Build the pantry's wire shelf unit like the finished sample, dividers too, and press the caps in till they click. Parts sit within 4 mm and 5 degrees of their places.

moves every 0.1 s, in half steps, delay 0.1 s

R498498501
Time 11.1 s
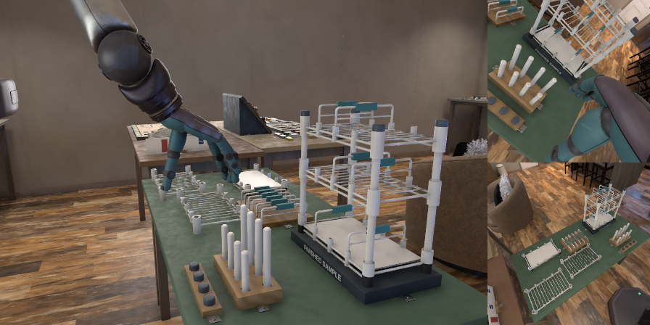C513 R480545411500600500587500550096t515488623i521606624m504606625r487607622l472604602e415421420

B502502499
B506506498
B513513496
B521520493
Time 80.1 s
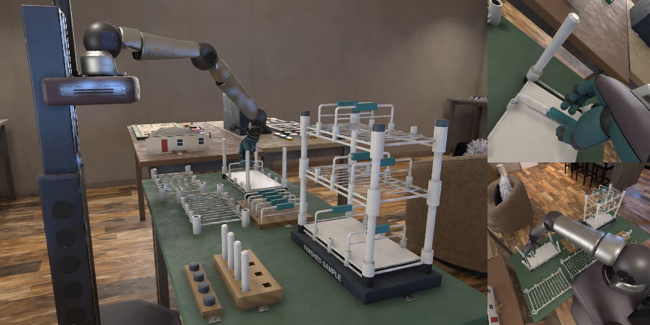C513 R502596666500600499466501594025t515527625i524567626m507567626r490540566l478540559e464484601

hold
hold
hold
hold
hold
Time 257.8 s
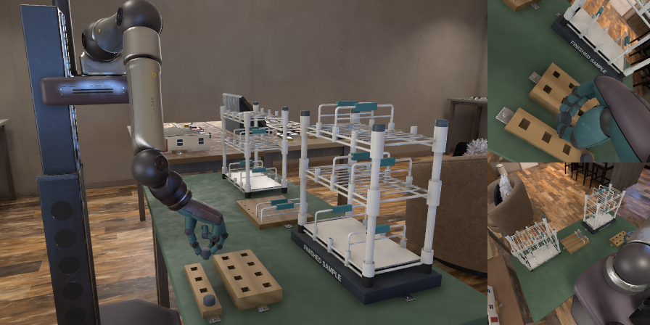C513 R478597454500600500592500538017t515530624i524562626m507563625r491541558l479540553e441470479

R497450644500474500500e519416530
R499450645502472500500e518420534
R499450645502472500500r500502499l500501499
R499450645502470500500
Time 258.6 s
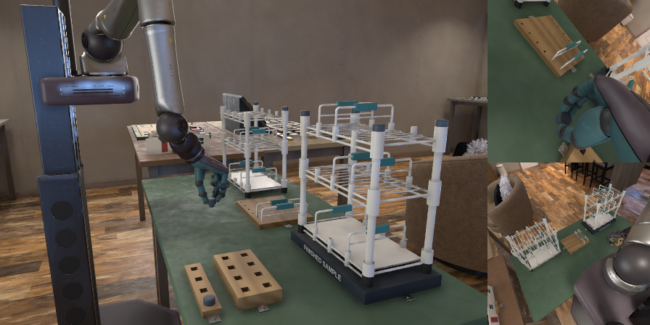C513 R477581499500600499577500564017t515530624i524562626m507563625r490543556l478542551e447444490

R497450642502468500500e521448552
R497450642502466500500e520450556
R497450644500466500500e522452561
R497450644500466500500e521454563
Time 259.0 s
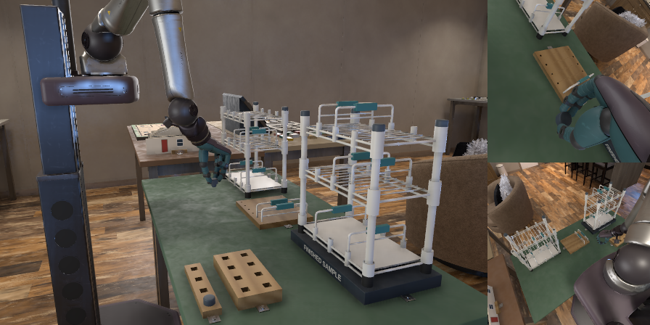C513 R477573521500600500564500577017t515530624i524562626m507563625r490543556l478542551e450436498

R497450644500466500500e521454567
R497450642502466500500e521458571
R497450642500466500500e520458575
R497450642500466500500e519460581
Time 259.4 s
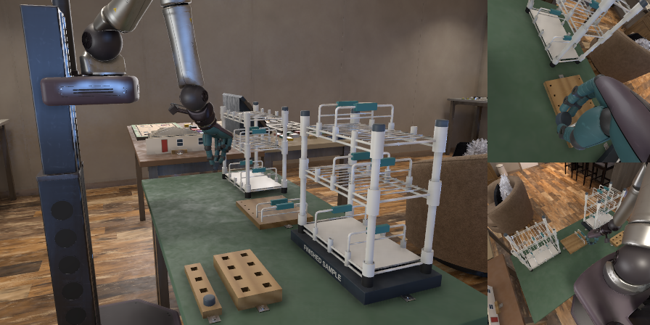C513 R477566544500600500549500587017t515530624i524562626m507563625r490543556l478542551e453428508

R497450642500466500500e517460584
R495450642502466500500e514462590
R497450642502466500500e512464596
R497450642502466500500e507464601
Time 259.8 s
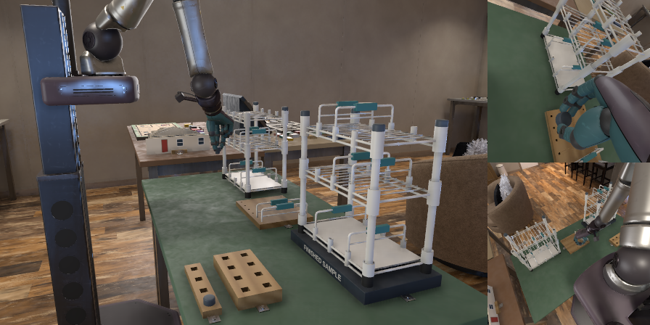C513 R477558566500600500532500595017t515530624i524562626m507563625r490543556l478542551e456422521

R495450642500466500500e503466605
R497450642500466500500
R497450640500468500500
R497450640500468500500
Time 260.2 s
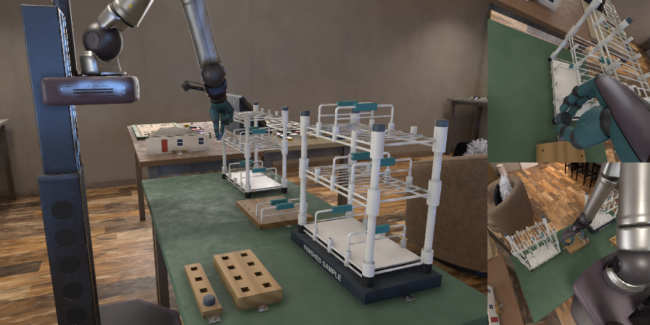C513 R477550589500600500513500599017t515530624i524562626m507563625r490543556l478542551e457416538

R497450642502468500500
R497450642502468500500
R497450642502468500500e475486602
R497450640500470498500e474490596
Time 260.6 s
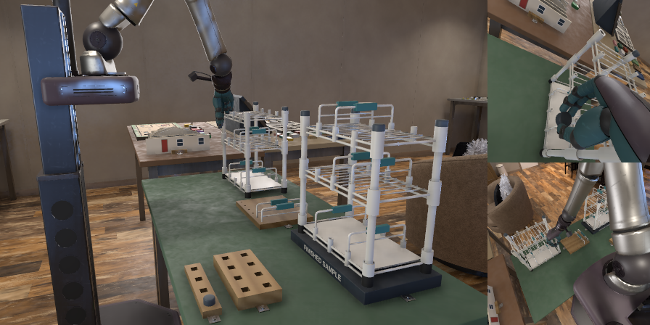C513 R477543612500600500496500600017t515530624i524562626m507563625r490543556l478542551e454412556

R497448640500472498500e472496592
R497448640500472498500e474500590
R497450638500472500500e474508588
R497450640500474500500e479514584
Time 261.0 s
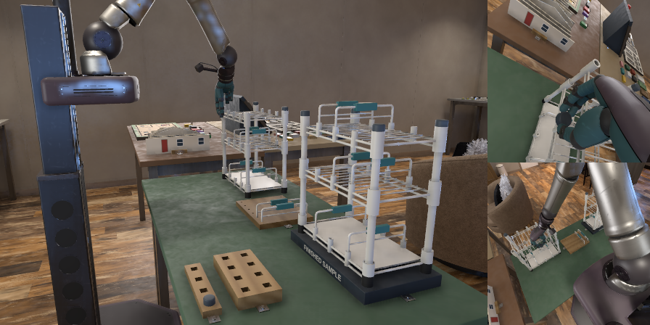C513 R477535634500600500480500598017t515530624i524562626m507563625r490543556l478542551e450411571

R497450638500474500500
R495448638502476500500t502511497i499493498
R495450636502476500500
R496462626502480500500
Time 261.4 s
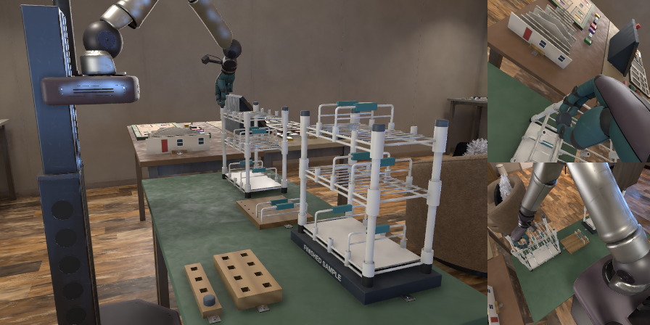C513 R477527657500600500466500594017t515530624i524562626m507563625r490543556l478542551e446413585

R498476612500482498500
R497498580500488498500
R499514550500492500500e510540533
R498518522502496500500
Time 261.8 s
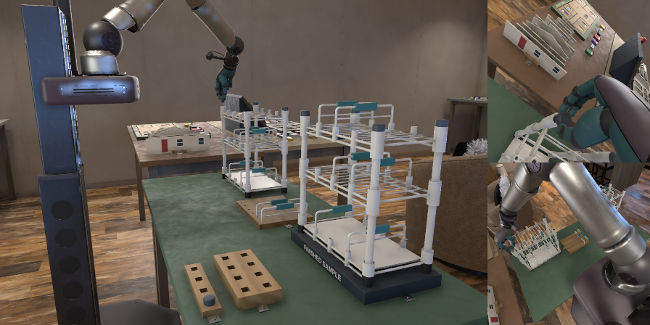C513 R476524674500600500457501591017t515530624i524562626m507563625r490543556l478542551e444419596

R499512508502498500500
hold
hold
hold
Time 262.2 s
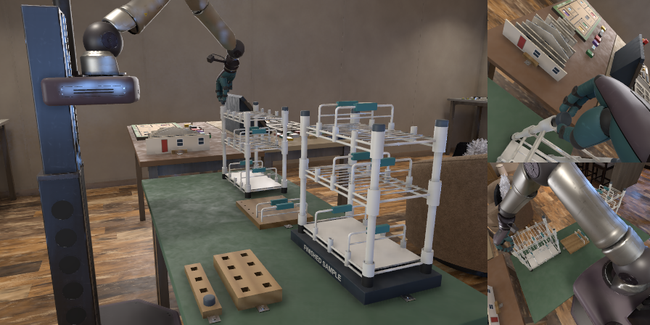C513 R476526676500600500456500590017t515530624i524562626m507563625r490543556l478542551e446422598

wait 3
R497496494
hold
R499496494
hold
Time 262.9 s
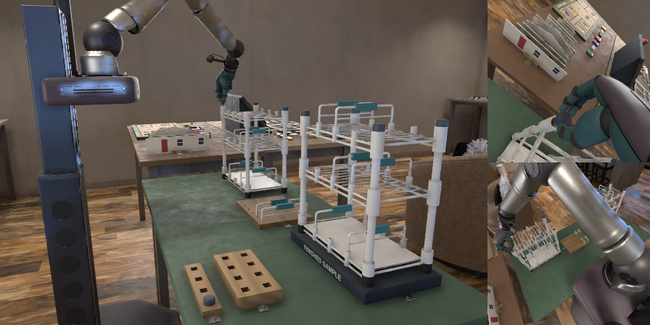C513 R476526676500600500456500590017t515530624i524562626m507563625r490543556l478542551e446422598

hold
R498504496
R497510494
R497514494
R498514496
